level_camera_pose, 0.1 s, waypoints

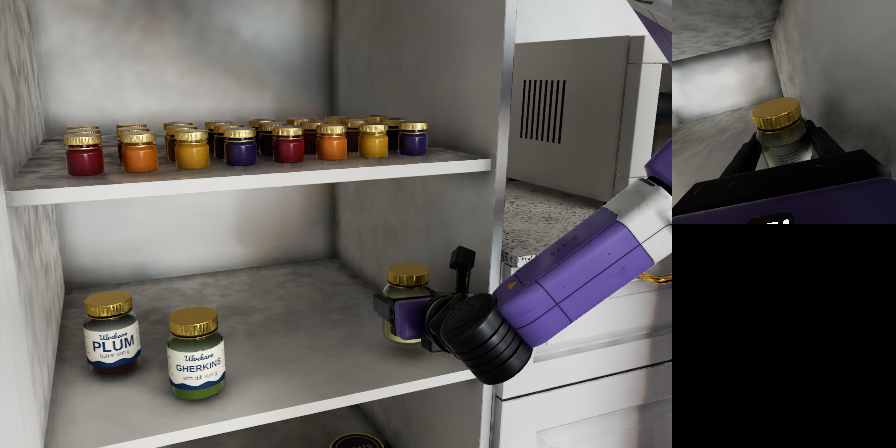R 102 334 847, -22 21 95, 97 0 23, 71. Camera 412, 0 25 97, 100 1 0
R525584462478521595597500523071

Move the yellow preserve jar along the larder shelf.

R525583462477521595597499524061
